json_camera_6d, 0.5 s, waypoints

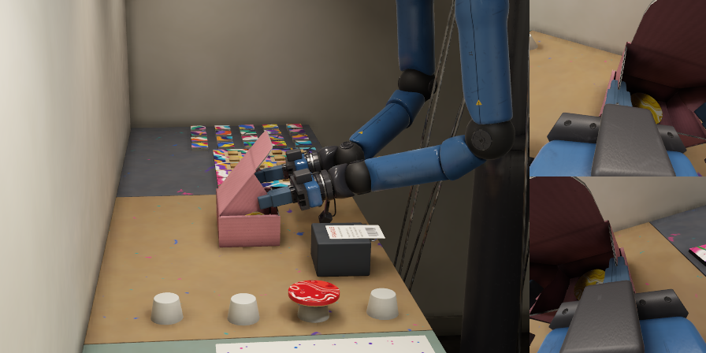R -16 1 2068, -98 21 3, -2 -24 97, 2. L -3 54 1905, -97 24 -7, -15 -35 93, 2. Base. Camera 717, 0 -96 -30
{"right": {"position": [-0.016, 0.001, 2.068], "rotation": [-0.208, -0.949, -0.237, -0.016, -0.239, 0.971], "gripper": 0.002}, "left": {"position": [-0.003, 0.054, 1.905], "rotation": [-0.194, -0.907, -0.373, -0.152, -0.348, 0.925], "gripper": 0.002}, "base": [0.000, 0.000, 0.000]}

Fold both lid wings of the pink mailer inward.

{"right": {"position": [-0.018, 0.011, 2.071], "rotation": [-0.232, -0.943, -0.238, -0.026, -0.238, 0.971], "gripper": 0.020}, "left": {"position": [-0.004, 0.064, 1.906], "rotation": [-0.215, -0.914, -0.343, -0.118, -0.325, 0.939], "gripper": 0.000}, "base": [0.000, 0.000, 0.000]}
